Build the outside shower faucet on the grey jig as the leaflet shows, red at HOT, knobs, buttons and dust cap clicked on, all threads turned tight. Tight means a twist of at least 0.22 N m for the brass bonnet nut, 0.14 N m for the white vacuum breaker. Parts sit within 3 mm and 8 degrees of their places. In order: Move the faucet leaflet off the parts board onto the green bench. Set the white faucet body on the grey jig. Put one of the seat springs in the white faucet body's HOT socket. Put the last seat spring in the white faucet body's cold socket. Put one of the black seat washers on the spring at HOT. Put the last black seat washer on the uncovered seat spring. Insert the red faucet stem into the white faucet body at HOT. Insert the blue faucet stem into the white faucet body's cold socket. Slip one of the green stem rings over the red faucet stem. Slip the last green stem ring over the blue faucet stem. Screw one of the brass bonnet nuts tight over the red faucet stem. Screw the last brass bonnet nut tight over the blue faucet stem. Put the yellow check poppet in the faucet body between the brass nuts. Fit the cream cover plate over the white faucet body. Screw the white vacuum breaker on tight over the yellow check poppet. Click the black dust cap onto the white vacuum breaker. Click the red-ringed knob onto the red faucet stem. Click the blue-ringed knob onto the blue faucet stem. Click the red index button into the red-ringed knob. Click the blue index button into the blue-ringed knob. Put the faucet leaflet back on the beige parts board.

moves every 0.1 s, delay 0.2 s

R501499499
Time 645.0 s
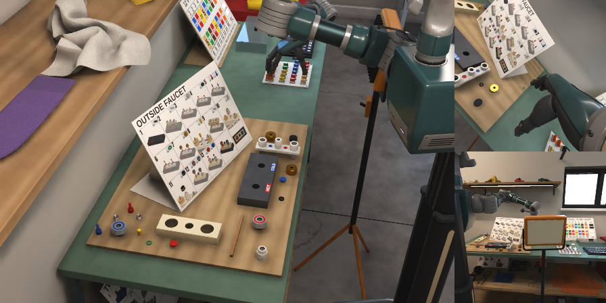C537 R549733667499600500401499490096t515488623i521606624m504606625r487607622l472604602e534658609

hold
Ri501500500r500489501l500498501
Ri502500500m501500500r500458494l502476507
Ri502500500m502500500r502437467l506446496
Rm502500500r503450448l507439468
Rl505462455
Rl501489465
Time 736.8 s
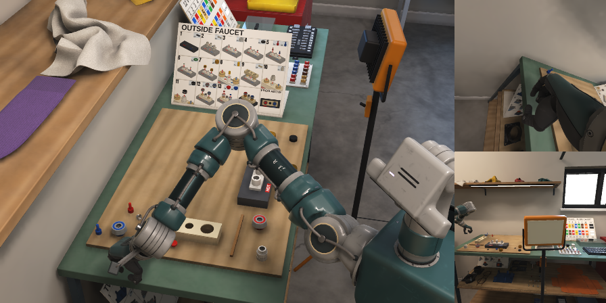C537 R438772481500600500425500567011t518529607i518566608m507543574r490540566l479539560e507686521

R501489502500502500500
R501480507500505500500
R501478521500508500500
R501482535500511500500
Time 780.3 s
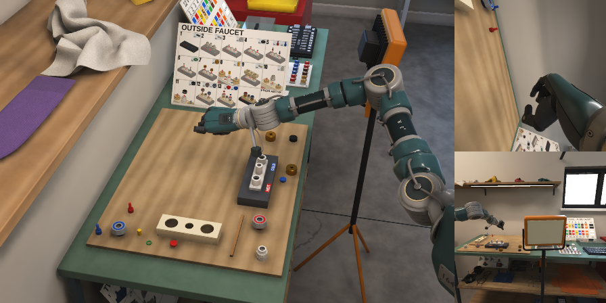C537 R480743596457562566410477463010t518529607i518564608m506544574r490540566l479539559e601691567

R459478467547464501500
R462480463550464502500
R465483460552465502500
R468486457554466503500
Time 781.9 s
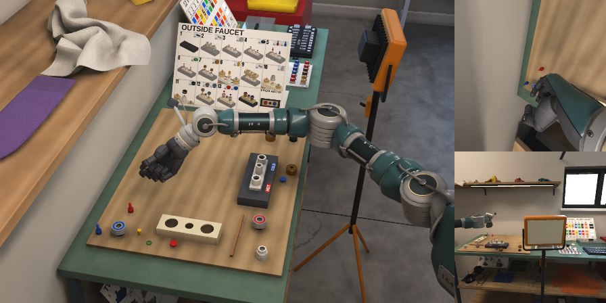C537 R440741541432526431475580554010t518529607i518564608m506544574r490540566l479539559e564713557

R502510510540480491500e478500485
R503507513537482490500
R504503514534484489500
R506501515531486488500
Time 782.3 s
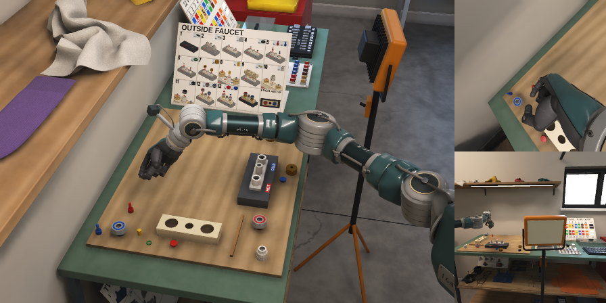C537 R441747545457569442461544581010t518529607i518564608m506544574r490540566l479539559e557714551

R507498515528488488500
R508495515525490488500
R508493514522492488500
R508492512519493489500
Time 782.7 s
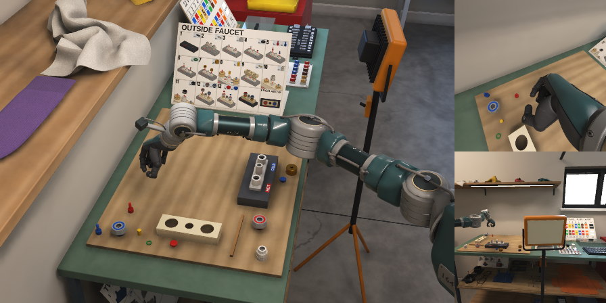C537 R444748552478593469451517585010t518529607i518564608m506544574r490540566l479539559e551713546

R508492511516495490500e489500489
R508492509513496491500e490501490
R507493507511497493500e491501491
R505493504508497495500e493499493
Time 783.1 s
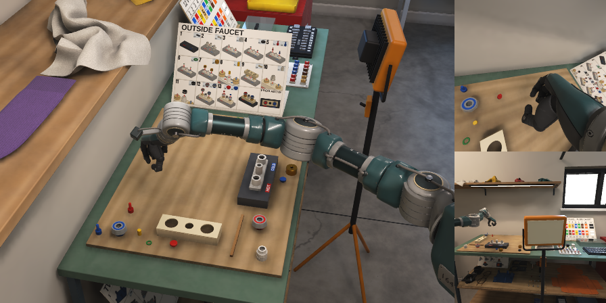C537 R447746558494599491445504584010t518529607i518564608m506544574r490540566l479539559e548712542

R505495504506499496500e495500495
R504496502
R503498500501500499500
R502499499
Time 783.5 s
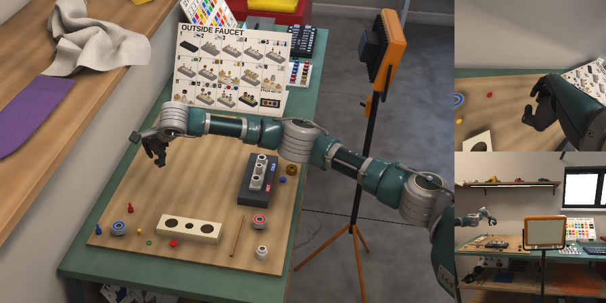C537 R449744560500600500444500583010t518529607i518564608m506544574r490540566l479539559e546712541

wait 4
R503499499
hold
hold
hold
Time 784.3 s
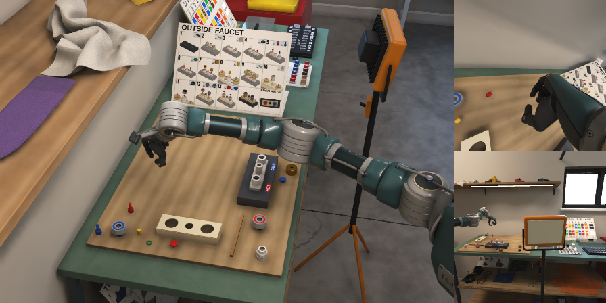C537 R449744560500600500444500583010t518529607i518564608m506544574r490540566l479539559e547712541

hold
B504500494
B510501483
R502499500 B518502468
B525502456
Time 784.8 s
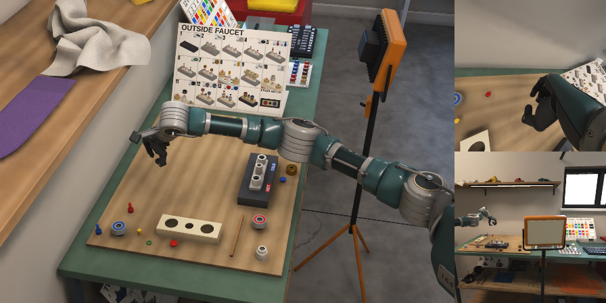C537 R450744563500600500445500584010t518529607i518564608m506544574r490540566l479539559e547712542

B532502445
B537503435
B541503427
B544502421
